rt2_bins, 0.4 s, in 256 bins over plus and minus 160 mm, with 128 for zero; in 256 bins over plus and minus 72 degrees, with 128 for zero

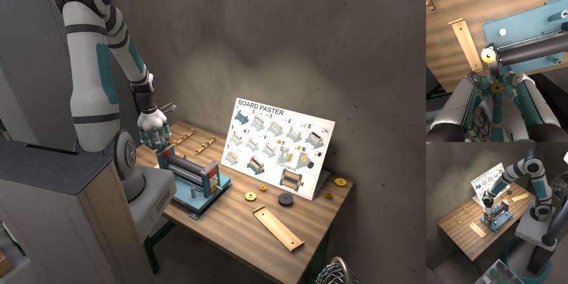R 429 120 204, 0 0 -100, -100 -7 0, 20, tips 0 -17 147, 16 -5 146, 12 15 147, -10 15 147, -16 -5 147. Base. Camera -377 -472 841, 76 34 -56, 35 -93 -9

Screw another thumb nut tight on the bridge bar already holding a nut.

0 128 128 118 128 128 128 247 128 128 128 127 127 127 128 128 128 128 128 128 128 128 128 128 128 128
